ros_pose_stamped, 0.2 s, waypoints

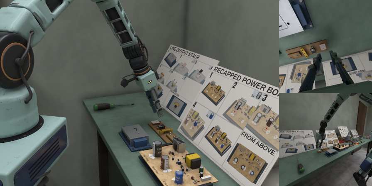R 611 -254 72, 21 -32 -92, 84 54 0, 36. Base. Camera -444 -375 522, 93 17 -34, 19 -98 1
pose: {position: {x: 0.6109, y: -0.2543, z: 0.0717}, orientation: {x: 0.471, y: 0.860, z: -0.091, w: 0.171}}
gripper: {position: 0.0357}
base: {forward: 0.0000, left: 0.0000, turn_left: 0.000}

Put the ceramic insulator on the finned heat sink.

pose: {position: {x: 0.6082, y: -0.2559, z: 0.0577}, orientation: {x: 0.471, y: 0.860, z: -0.092, w: 0.171}}
base: {forward: 0.0000, left: -0.0001, turn_left: 0.000}
